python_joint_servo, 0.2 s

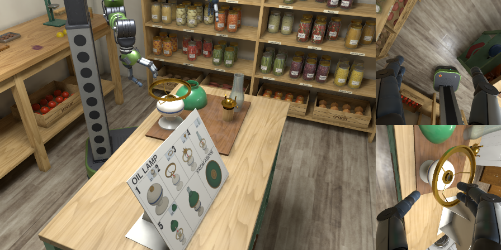R joints 85 -16 118 -4 -102 -62, 173 -534 230, 54 -27 -80, 74 -30 60, 72, tips 0 -45 146, 12 44 147, -12 44 147. L joints 6 45 40 40 -88 80, 718 221 256, 4 0 -100, 0 -100 0, 126, tips 0 75 145, 12 -74 147, -12 -74 147. Torso joints 844. Base. Camera 44 -1837 886, 19 80 -57, 97 -23 0
right.servo_j([1.487, -0.279, 2.066, -0.068, -1.780, -1.087])
right.gripper.move(0.072)
right.move_thumb(0.000, -0.045, 0.146)
right.move_index(0.012, 0.044, 0.147)
right.move_middle(-0.012, 0.044, 0.147)
left.servo_j([0.113, 0.788, 0.692, 0.697, -1.541, 1.399])
left.gripper.move(0.126)
left.move_thumb(0.000, 0.075, 0.145)
left.move_index(0.012, -0.074, 0.147)
left.move_middle(-0.012, -0.074, 0.147)
torso.move(0.844)
base.move(0.000, 0.000, 0.000)

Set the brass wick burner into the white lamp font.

right.servo_j([1.386, -0.208, 2.117, -0.106, -1.787, -1.343])
right.gripper.move(0.084)
right.move_thumb(0.000, -0.051, 0.146)
right.move_index(0.012, 0.050, 0.146)
right.move_middle(-0.012, 0.050, 0.146)
left.servo_j([0.112, 0.789, 0.690, 0.697, -1.540, 1.399])
